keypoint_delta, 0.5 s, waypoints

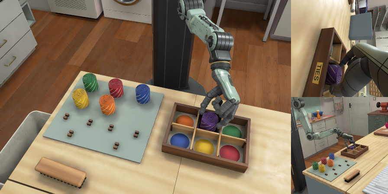R 209 732 523, -53 72 -45, 64 -1 -77, 37, tips 20 17 149, 20 94 150, 8 53 79, -14 51 70. Camera 801, -2 76 65, 100 3 0

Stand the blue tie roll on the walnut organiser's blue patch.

R462450521494502512505502495t500493500i500508500m500499510r500498509
